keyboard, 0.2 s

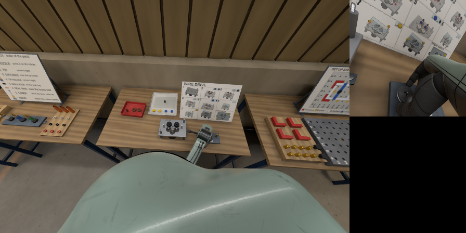R 217 855 398, 0 100 0, 52 0 86, 28, tips 20 24 148, 19 88 150, 8 52 89, -13 48 80. Base. Head -26 56. Camera 888, 0 83 56, 100 0 0

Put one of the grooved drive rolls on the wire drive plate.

> x1 thumb -1 1 0
